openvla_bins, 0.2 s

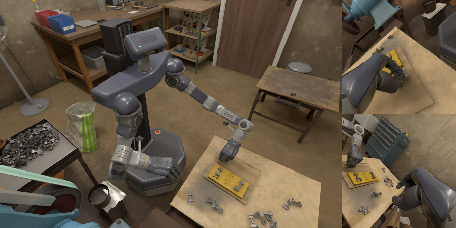R 15 252 780, 48 67 56, 87 -30 -39, 11, tips 15 29 124, 15 65 125, 6 44 74, -10 41 66, -21 39 59. L 313 261 1096, -8 73 68, 68 -46 57, 5, tips 15 -42 122, 22 -62 126, 6 -61 125, -9 -41 59, -21 -38 54. Base. Camera 1424, -2 -74 -67

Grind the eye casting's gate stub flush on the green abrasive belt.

128 128 128 128 128 128 29 128 128 128 128 128 128 128 128 128 128 128 128 128 128 128 128 134 134 128 128 128 0 128 128 128 128 128 128 128 128 128 128 128 128 128 128 128 128 128 128
